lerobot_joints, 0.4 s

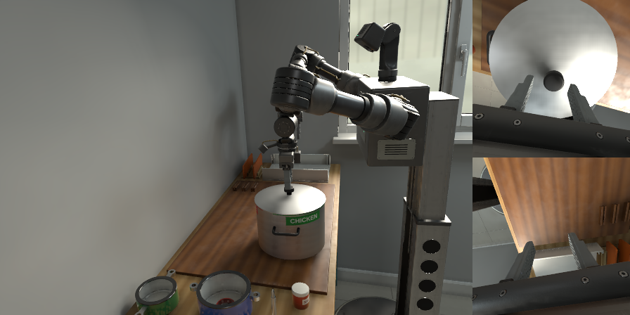R joints 123 26 -108 126 -70 22 -80, 421 -170 313, 0 0 -100, 100 0 0, 54. L joints 117 37 -112 134 -71 11 6, 402 237 255, 0 0 -100, 1 -100 0, 56. Torso joints 847. Base. Camera 298 1315 709, 25 -92 -31, -97 -23 -9
{"right_j1.pos": 122.6, "right_j2.pos": 25.8, "right_j3.pos": -107.6, "right_j4.pos": 126.5, "right_j5.pos": -70.5, "right_j6.pos": 22.0, "right_j7.pos": -80.0, "right_grip.pos": 50, "left_j1.pos": 116.6, "left_j2.pos": 36.8, "left_j3.pos": -111.9, "left_j4.pos": 134.2, "left_j5.pos": -71.2, "left_j6.pos": 11.3, "left_j7.pos": 5.7, "left_grip.pos": 51, "t1.pos": 847.1, "forward.pos": 0.0, "left.pos": 0.0, "turn_left.pos": 0.0}

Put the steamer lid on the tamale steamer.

{"right_j1.pos": 122.7, "right_j2.pos": 25.8, "right_j3.pos": -107.5, "right_j4.pos": 126.4, "right_j5.pos": -70.5, "right_j6.pos": 22.2, "right_j7.pos": -80.0, "right_grip.pos": 50, "left_j1.pos": 127.2, "left_j2.pos": 47.4, "left_j3.pos": -118.8, "left_j4.pos": 133.5, "left_j5.pos": -72.9, "left_j6.pos": 17.7, "left_j7.pos": -7.1, "left_grip.pos": 51, "t1.pos": 846.4, "forward.pos": 0.0, "left.pos": 0.0, "turn_left.pos": 0.0}
